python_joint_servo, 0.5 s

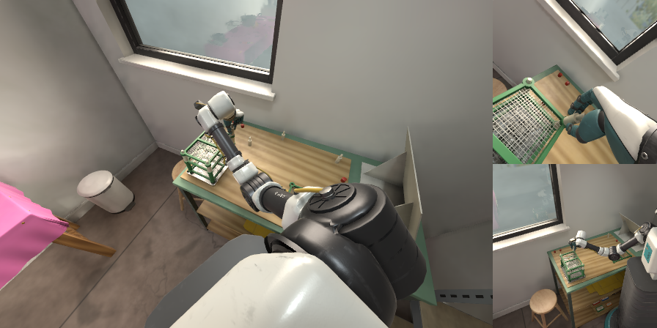R joints 34 11 86 -20 -94 44, 555 -387 201, 1 -2 -100, 59 -80 2, 16, tips 15 30 124, 24 59 126, 6 62 125, -10 43 56, -22 42 51. Torso joints 409. Base. Head -40 52. Camera 54 -52 705, 47 -40 -79, -64 -77 0
arm.servo_j([0.589, 0.186, 1.502, -0.341, -1.633, 0.764])
arm.gripper.move(0.016)
arm.move_thumb(0.015, 0.030, 0.124)
arm.move_index(0.024, 0.059, 0.126)
arm.move_middle(0.006, 0.062, 0.125)
arm.move_ring(-0.010, 0.043, 0.056)
arm.move_little(-0.022, 0.042, 0.051)
torso.move(0.409)
base.move(0.000, 0.000, 0.000)
head.move(-0.699, 0.899)

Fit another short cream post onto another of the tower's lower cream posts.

arm.servo_j([0.541, 0.396, 1.701, -0.127, -1.785, 0.753])
arm.gripper.move(0.033)
arm.move_thumb(0.015, 0.023, 0.124)
arm.move_index(0.024, 0.071, 0.126)
arm.move_middle(0.006, 0.071, 0.126)
arm.move_ring(-0.010, 0.041, 0.062)
arm.move_little(-0.021, 0.039, 0.058)
